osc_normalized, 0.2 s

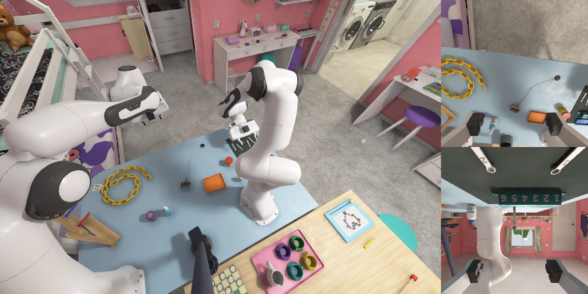R 340 -528 111, -93 11 -35, -12 -99 0, 80. L 619 -63 302, 0 0 -100, 0 -100 0, 80. Camera -98 -39 904, 50 -32 -81, -54 -84 0

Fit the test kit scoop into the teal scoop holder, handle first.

done
